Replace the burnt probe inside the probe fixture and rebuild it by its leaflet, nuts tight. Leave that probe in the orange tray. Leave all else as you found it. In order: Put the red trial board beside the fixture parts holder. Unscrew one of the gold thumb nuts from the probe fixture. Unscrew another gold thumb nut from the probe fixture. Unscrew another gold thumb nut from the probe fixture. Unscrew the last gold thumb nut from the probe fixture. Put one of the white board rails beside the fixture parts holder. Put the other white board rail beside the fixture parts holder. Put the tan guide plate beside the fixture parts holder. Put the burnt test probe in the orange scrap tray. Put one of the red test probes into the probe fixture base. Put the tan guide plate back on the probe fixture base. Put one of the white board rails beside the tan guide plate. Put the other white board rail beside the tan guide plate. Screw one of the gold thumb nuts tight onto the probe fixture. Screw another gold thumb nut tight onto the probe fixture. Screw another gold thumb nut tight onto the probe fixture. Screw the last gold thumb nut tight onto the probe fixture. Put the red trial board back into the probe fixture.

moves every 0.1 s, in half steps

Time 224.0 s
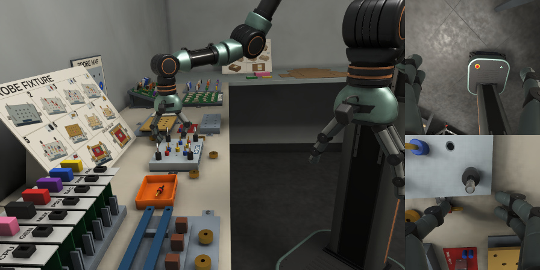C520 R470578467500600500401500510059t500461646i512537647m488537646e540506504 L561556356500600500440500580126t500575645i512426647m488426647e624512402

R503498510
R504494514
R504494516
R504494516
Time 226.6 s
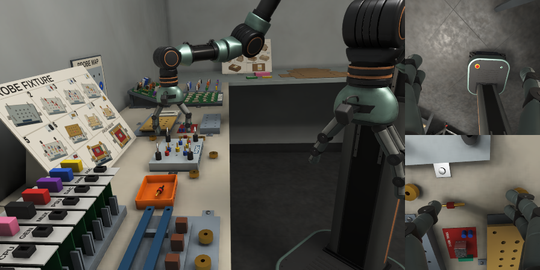C520 R471573476500600500401500510098t500443648i512558649m488558649e541506514 L561556356500600500440500580126t500575645i512426647m488426647e624512402

Rt500482497m500516497
hold
hold
hold
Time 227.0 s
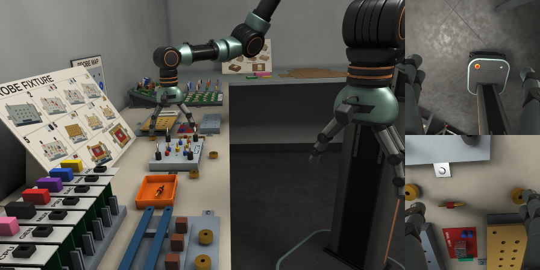C520 R471573476500600500401500510126t500425646i512574647m488573646e541506514 L561556356500600500440500580126t500575645i512426647m488426647e624512402

hold
R510496501500462500500t500509500i500492499m500491500
R519494504500424500500t500512500i500488499m500487500
R523492505500408500500t500512499m500487500
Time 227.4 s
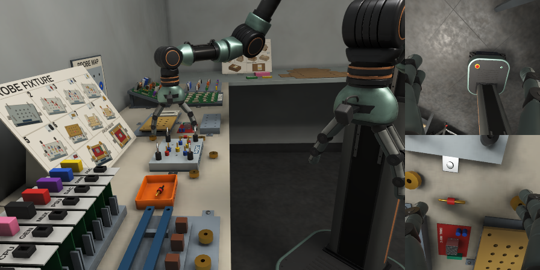C520 R473573477500600500402500483117t500432646i512567647m488566647e542506515 L561556356500600500440500580126t500575645i512426647m488426647e624512402

R523492505500404500500t500509500i500489500m500488500
R523494505500402500500t500507500i500488500m500488500
R523494503500404500500t500506500i500487500m500488500
R523496503500404500500t500506500i500488500m500488499
